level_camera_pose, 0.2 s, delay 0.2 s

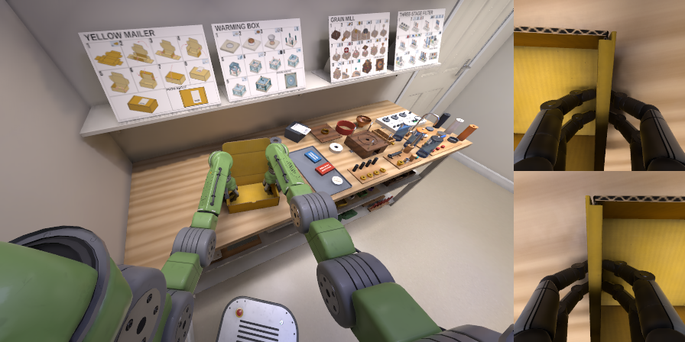R 81 717 511, 0 100 -1, -97 0 -23, 9, tips 18 -15 146, 18 10 145, -18 9 145, -18 -16 147. L -140 718 465, 0 100 0, -98 0 -21, 9, tips 18 13 145, 18 -12 144, -18 -12 144, -18 12 145. Base. Head 10 48. Camera 736, 0 75 67, 100 0 0
R520679378500600499403500477009t500500500i500500500m500500500r500500500 L465679366500600500402500479009t500500500i500500500m500500500r500500500 B500500500 E500500

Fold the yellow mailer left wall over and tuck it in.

R520679378500600499403500477057t500475500i500528501m500529501r500477499 L465680366500600500402500479030t500510502i500490502m500490502r500511502
